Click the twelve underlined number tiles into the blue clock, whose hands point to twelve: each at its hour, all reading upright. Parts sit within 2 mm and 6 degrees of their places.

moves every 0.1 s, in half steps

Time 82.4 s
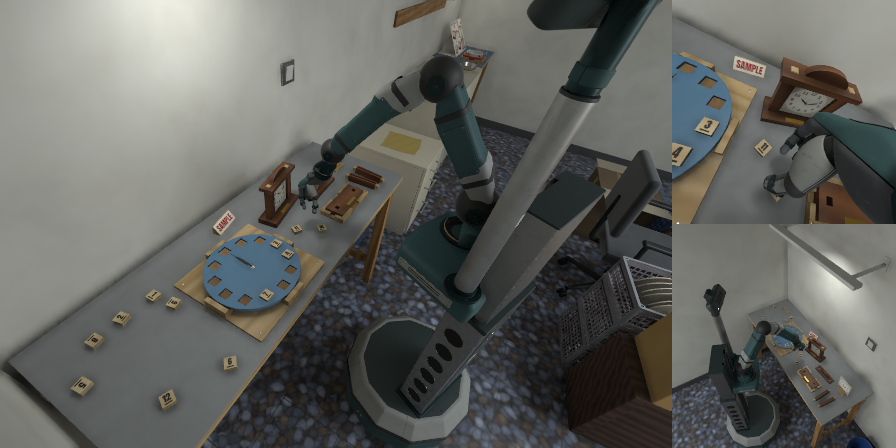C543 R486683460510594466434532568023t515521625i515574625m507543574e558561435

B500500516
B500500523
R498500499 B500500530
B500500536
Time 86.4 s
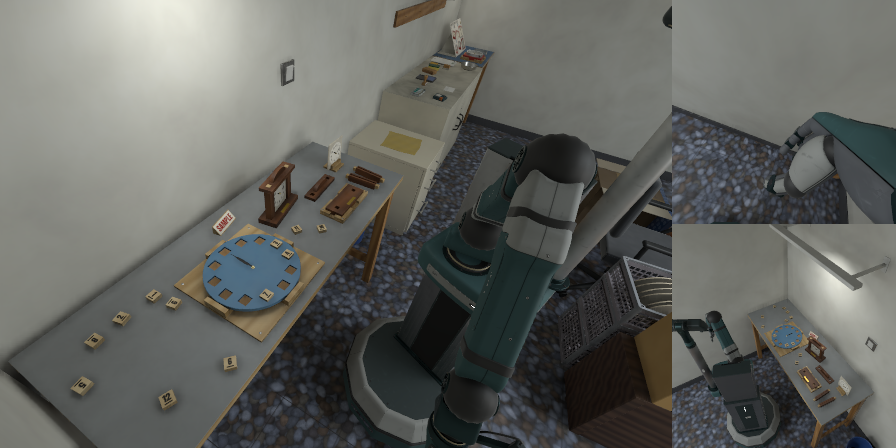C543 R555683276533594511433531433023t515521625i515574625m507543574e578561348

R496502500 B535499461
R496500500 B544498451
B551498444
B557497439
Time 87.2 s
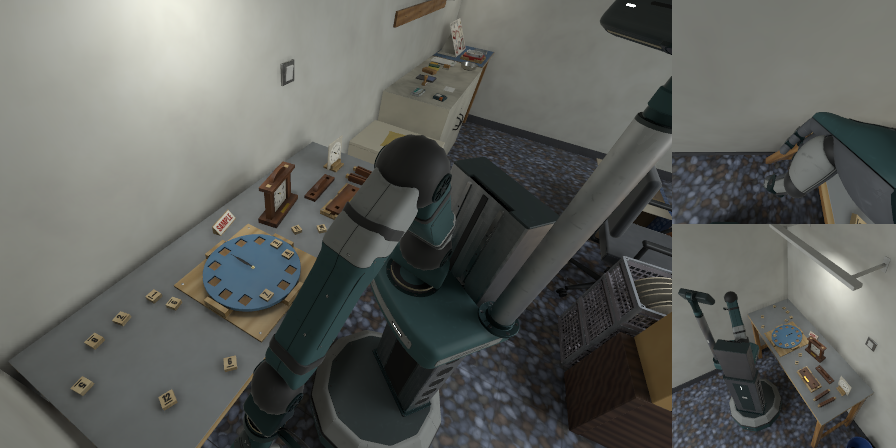C543 R474683279535594499414532460023t515521625i515574625m507543574e521561339

B563496434
R500500502 B558496439
B551497446
B544498455
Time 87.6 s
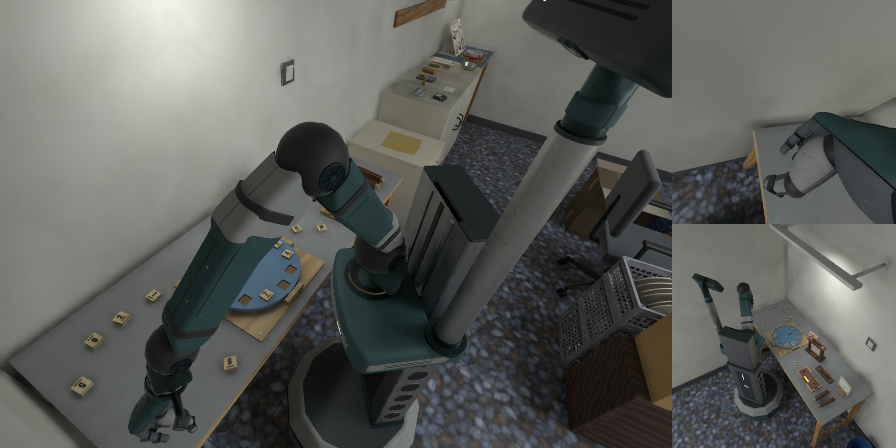C543 R432683293534594492408532477023t515521625i515574625m507543574e489561342

B535498464
R502498500 B525499474
R504498500 B514499487
hold
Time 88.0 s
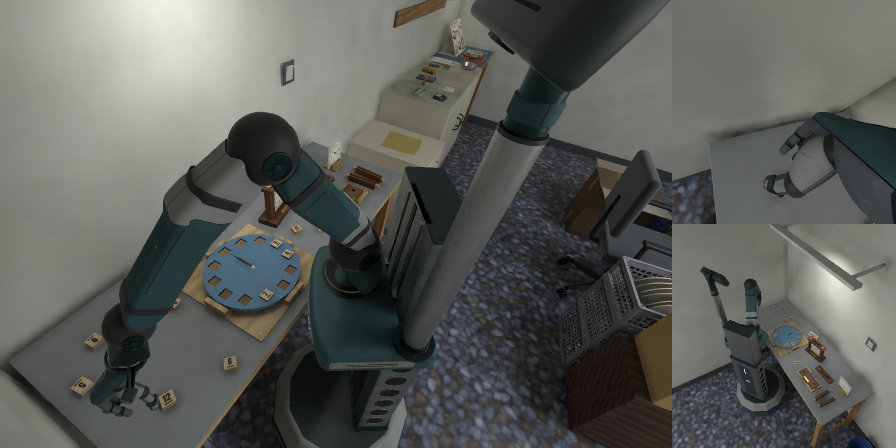C543 R414683301534594490407532484023t515521625i515574625m507543574e475561346

hold
hold
hold
B500500500
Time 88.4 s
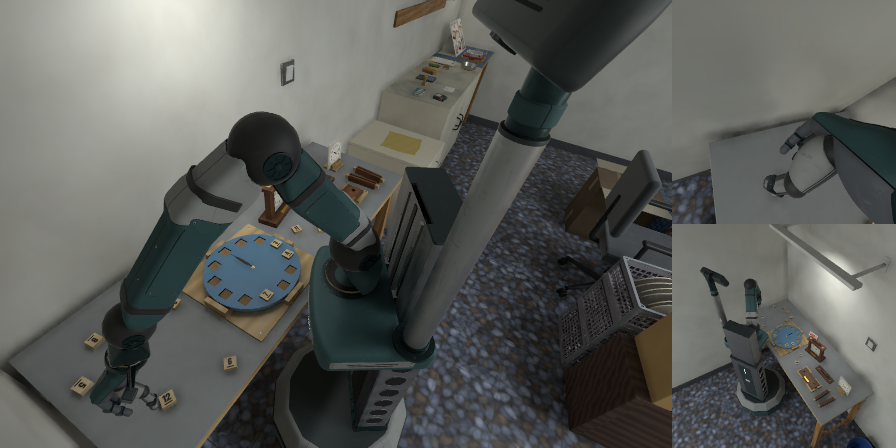C543 R414683301534594490406532484023t515521625i515574625m507543574e475561346

Rt500498500i500503501m500500502
Rt500489501i501513502m499503518
R500500500t500477500i503522501m498517538
Rt501473499i505523499m498548546
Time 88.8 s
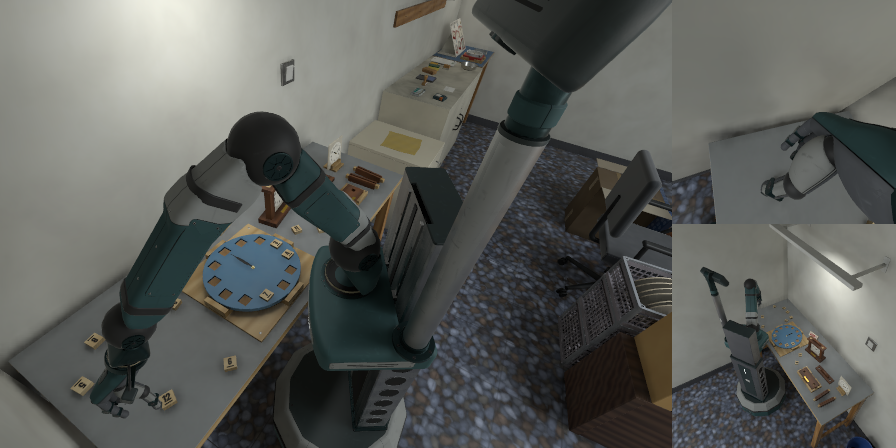C543 R414683301533594490406532484042t515510626i516587627m505546594e475561346

Rt500478497i505519497m499558531
hold
Rm500522501
hold
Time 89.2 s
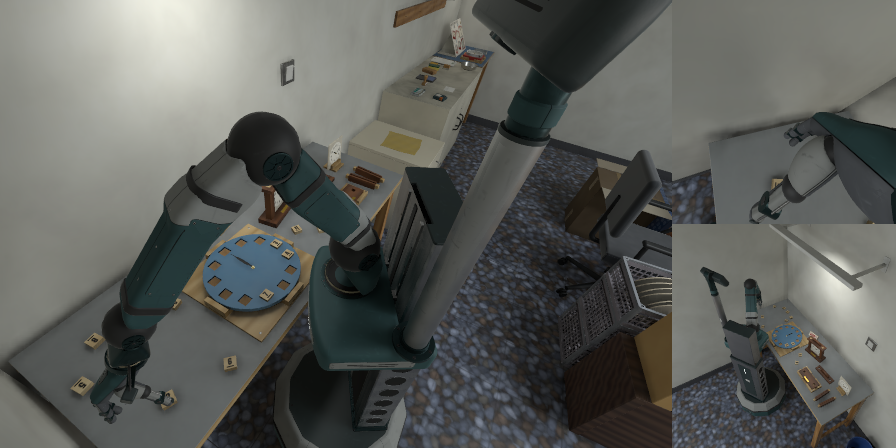C543 R414683301533594490406532484096t515489623i521606624m504604626e475561346

Rm500503500
Ri501506497m500498499
Ri502509496
Ri502507497
Ri502507497
